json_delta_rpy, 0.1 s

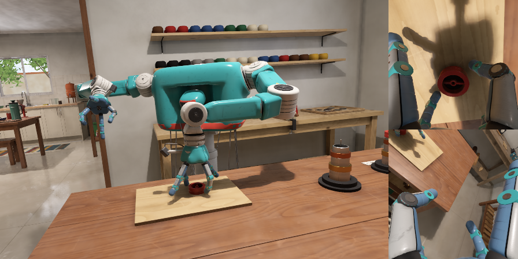R 460 -245 216, 70 41 -58, 51 -86 1, 69, tips 0 -42 123, 96 0 109, 0 41 123, -94 0 111. L 511 129 26, 4 -2 -100, -44 -90 0, 68, tips 0 41 123, 92 0 112, 0 -40 123, -92 0 112. Base. Camera 1135 363 319, -92 -34 -18, -33 94 -7

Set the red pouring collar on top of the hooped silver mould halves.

{"left": {"grip": 0.49, "thumb": {"thumb_x": 0.0, "thumb_y": -5.2, "thumb_z": 0.0}, "middle": {"middle_x": 0.0, "middle_y": 5.3, "middle_z": 0.0}}}
